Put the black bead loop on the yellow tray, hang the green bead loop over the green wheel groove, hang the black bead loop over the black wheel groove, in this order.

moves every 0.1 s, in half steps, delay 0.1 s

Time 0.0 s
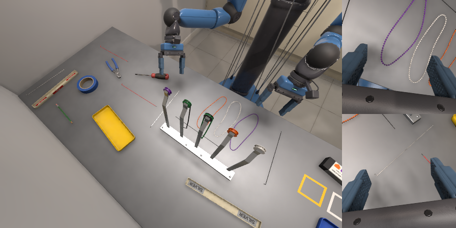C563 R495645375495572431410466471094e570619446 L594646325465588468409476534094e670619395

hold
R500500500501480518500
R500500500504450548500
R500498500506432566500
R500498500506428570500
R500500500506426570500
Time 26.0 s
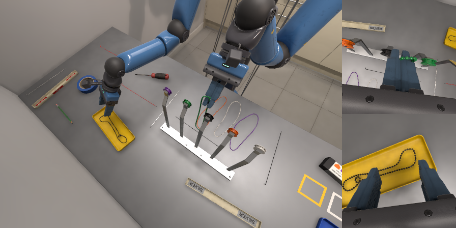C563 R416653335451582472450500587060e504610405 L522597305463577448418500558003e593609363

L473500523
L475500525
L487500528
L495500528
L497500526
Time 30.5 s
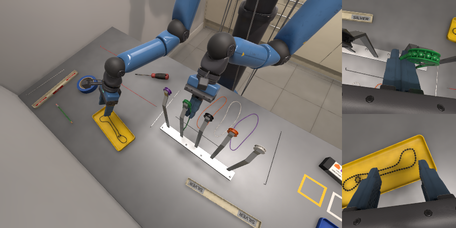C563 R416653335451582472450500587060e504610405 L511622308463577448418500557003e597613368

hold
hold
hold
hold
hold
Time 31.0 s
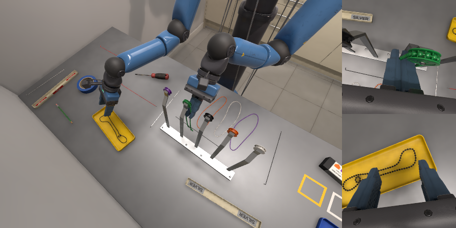C563 R416653335450582472450500587060e504610405 L511622308463577448418500557003e598613368

hold
hold
hold
hold
hold
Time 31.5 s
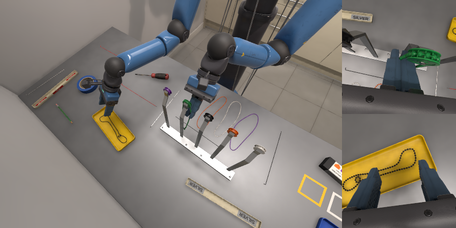C563 R416653335451582472450500587060e504610405 L511622308463577448418500557003e598613368

hold
hold
hold
hold
hold
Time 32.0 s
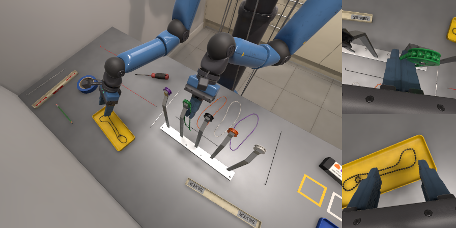C563 R416653335451582472450500587060e504610405 L511622308463577448418500557003e597613368

hold
hold
hold
hold
hold
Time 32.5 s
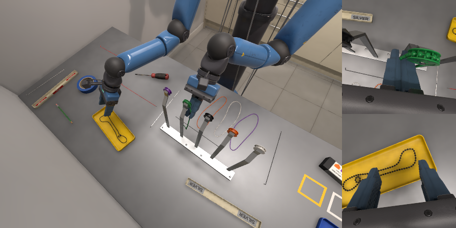C563 R416653335451582472450500587060e504610405 L511622308463577448418500557003e597613368

hold
L500498502500500500513
hold
hold
L500500500
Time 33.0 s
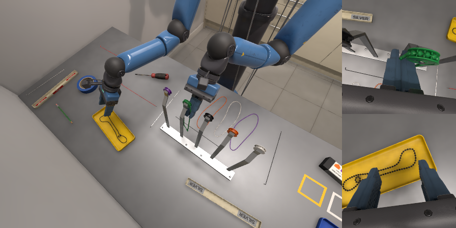C563 R416653335451582472450500587060e504610405 L511622309463577448418500557003e597613369

hold
hold
L502498504
L511494516
L523490531
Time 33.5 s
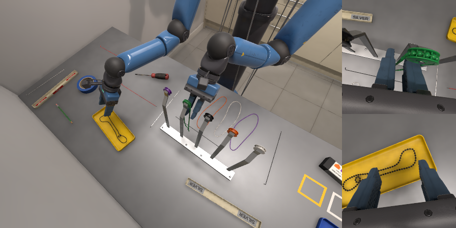C563 R416653335451582472450500587060e504610405 L511622309463577448418500557016e598613369

L533486539
L543484538500498500503
L558486512500492500500
L573488483500488500504
L585490459500486500500
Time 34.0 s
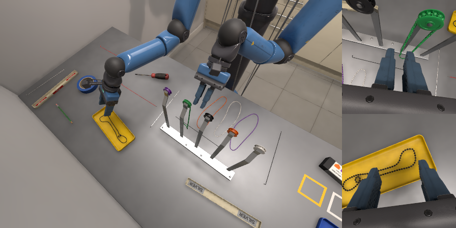C563 R416652335451582472450500587060e504610405 L521618316464577447417500555019e605616373

R498502500500500500460 L592492445500484498500
R488508502500500502460 L594492439500484498500
R476516503500500502460 L592492441500484500505
R460528507 L592490441498482500500
R448536506498500500468 L592490441498482500500
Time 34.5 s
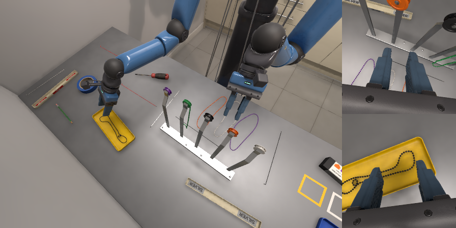C563 R413655335450582472450499587046e503610405 L546616302472577442410499543025e615618373

R448540506 L592492441500482498500
R456542506 L592492441500482498504
R472540503 L586492445498484500500
R486534502 L578492451498486500500
R496528502 L559494464500490500500
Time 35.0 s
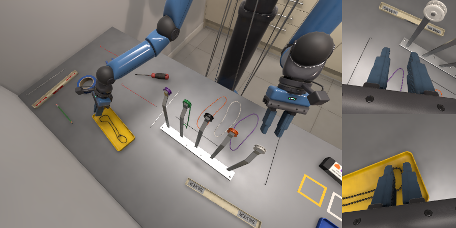C563 R401666337450582471450500587014e493604401 L571613287482576438404500528029e621618372

R500522502 L537496477500494500500
R500514500 L516498491
L504498498498498498500
R500500500
hold
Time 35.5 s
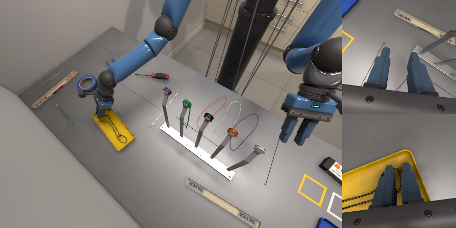C563 R400671337450582471450500587014e491603400 L581613281485576437403500523029e622618371

L500500500
R500504500
R500510500500502500500
R498510500
R498510500
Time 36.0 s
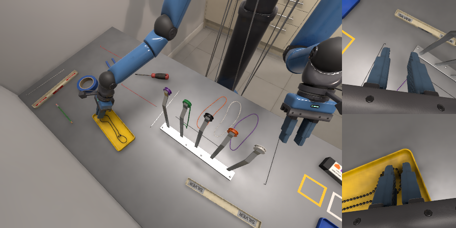C563 R400672337450582471451500587014e491603400 L581613281485576437403500523029e622618371

R498508500
R500508500
R502506500
R502510500502500498500
R502512500
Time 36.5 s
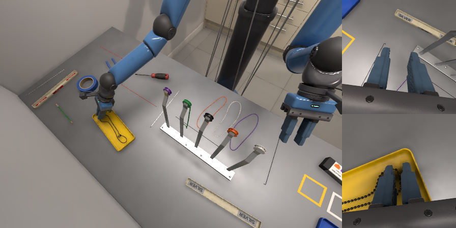C563 R400674336449581471451500587014e490602399 L581613281485576437403500523029e622618371

R500500500500500500500
hold
hold
hold
hold
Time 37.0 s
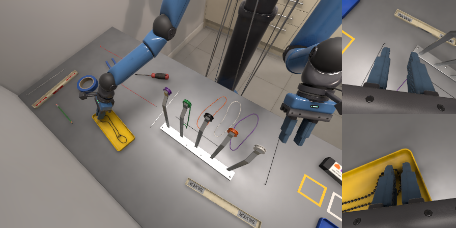C563 R400674336450582472451500587014e490602399 L580613281486576437403500523029e622618371

hold
R502502502500500498486
hold
hold
hold
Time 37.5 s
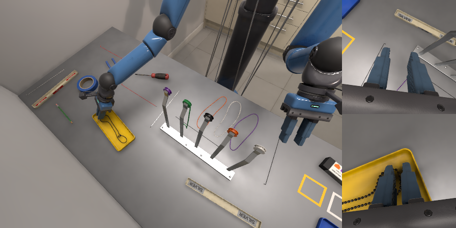C563 R400674336450582471451500587014e490602399 L581613281485576437403500523029e622618371

hold
hold
hold
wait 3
R502492498
R504478496
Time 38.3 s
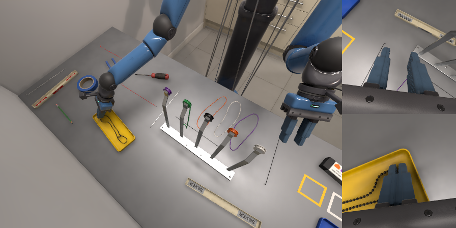C563 R400674337450582472451500587003e490602399 L581613281485576437403500523029e622618371

R504460494500498500500
R504450494
R506446494498498500500
R506446494
R506436492
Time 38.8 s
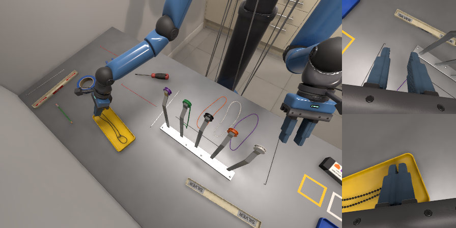C563 R401663335451582471450501586003e493604401 L581613281485576437403500523029e622618371

R506424490498500498500
R508412490
R510400490
R512396488498500498500
R514394488
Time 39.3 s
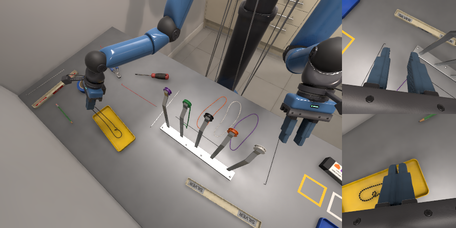C563 R404641333451582469449502586003e494604401 L580613281485576437403500523029e622618371

R520398489498498498500
R528404491498496498500
R540416495498494496500
R552430500498494496500
R558440502496492496500
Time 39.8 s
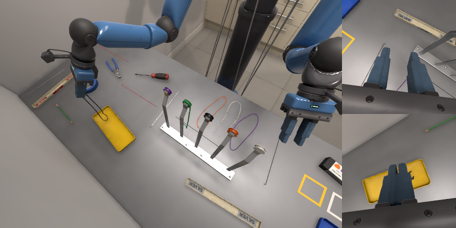C563 R411614331454582466447505585003e492602397 L580613281486576437403500523029e622618371

R562448502496492496500
R568452504498492496500
R576458509498494496500
R590472511496494496500
R602486516496492494500
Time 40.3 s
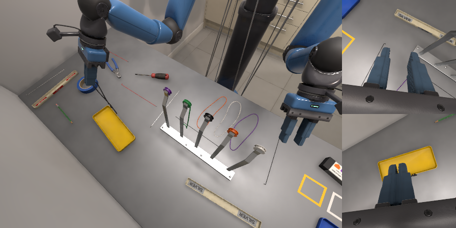C563 R430600332459582461442509581003e497604397 L580613281486576437403500523029e622618371

R605496518498492494500
R607502520496494494500
R608504516496494496500
R608504512494492496500
R606504504492492496500
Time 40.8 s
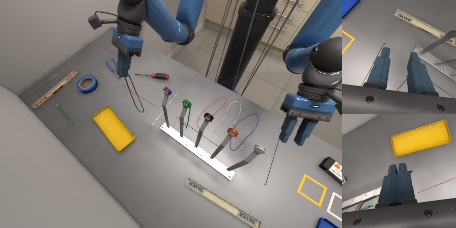C563 R458598337465582455437515577003e511612403 L581613281486576437403500523029e622618371

R606504496492492498500
R602502488492494496500
R601502480492494494500
R599504475494492494500
R599504471496492494500
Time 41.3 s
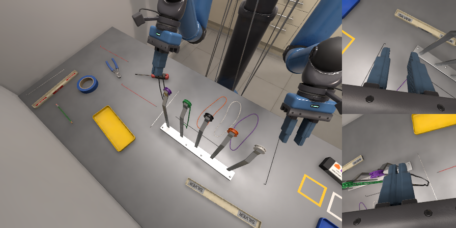C563 R487599336470580447433522571003e524616410 L581613281486576437403500523029e622618371

R597502463498492492500
R596502453498492492500
R590502441502492492500
R582502433504492492500
R567502426504492492500
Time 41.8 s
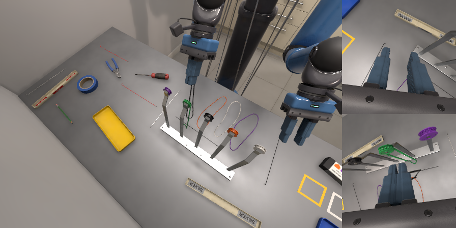C563 R514600324479581445430527566003e531615405 L581613281486576437403500523029e622618371

R551502424502492492500
R540500433500494494500
R536498445500494496500
R534498453498496496500
R531500459498496496500
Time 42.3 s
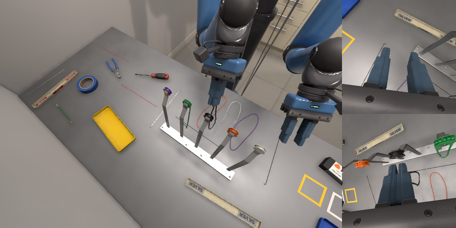C563 R528600306487583446427529562003e534610391 L580613281486576437403500523029e622618371

R519500459498496496500
R506498456498496496500
R495500466
R493500478
R494500490
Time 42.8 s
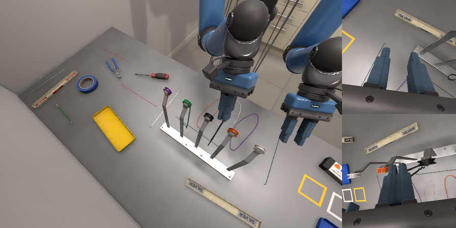C563 R532600294491583445427532560003e535606385 L581613281485576437403500523029e622618371

R498498498
hold
hold
R500500500500498500500
hold
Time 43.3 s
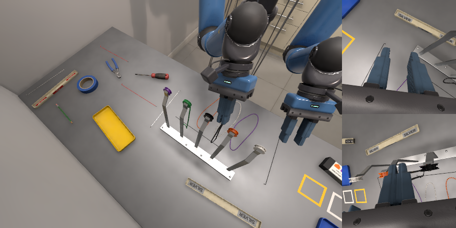C563 R532600293491583445427532560003e535606384 L581613281485576437403500523029e622618371

hold
hold
hold
hold
hold
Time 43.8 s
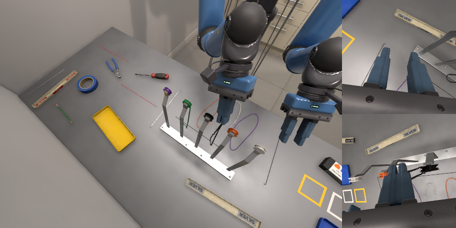C563 R532600293492583445426532559003e535606384 L580613281485576437403500523029e622618371

hold
hold
hold
hold
hold
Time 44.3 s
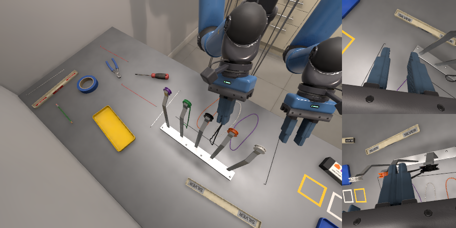C563 R532600293492583445426532559003e535606384 L580613281485576437403500523029e622618371

hold
hold
hold
hold
hold
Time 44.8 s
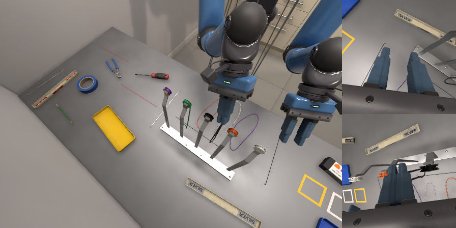C563 R532600293492583445426532559003e535606384 L581613281485576437403500523029e622618371

hold
hold
hold
hold
hold
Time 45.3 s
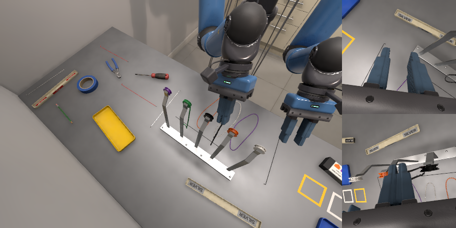C563 R532600293492583445426532559003e535606384 L581613281485576437403500523029e622618371

hold
hold
hold
hold
hold
